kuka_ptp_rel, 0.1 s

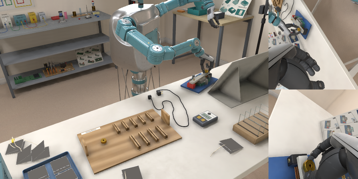R joints 73 24 -80 92 46 -63 43, 539 -32 73, 0 0 -100, 88 47 0, 10, tips 9 30 125, 21 64 126, 7 45 70. L joints 122 75 -105 107 102 -63 -78, 496 368 271, 61 29 -73, 0 93 36, 22, tips 15 -28 124, 24 -65 125, 7 -66 125. Torso joints 389. Base. Camera 872 -1502 785, -46 74 -50, 87 50 -6

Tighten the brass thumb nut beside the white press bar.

R: GRIP(0.0)
R: SET_thumb({thumb_x 1.3, thumb_y 0.4, thumb_z -0.3})
L: GRIP(21.8)
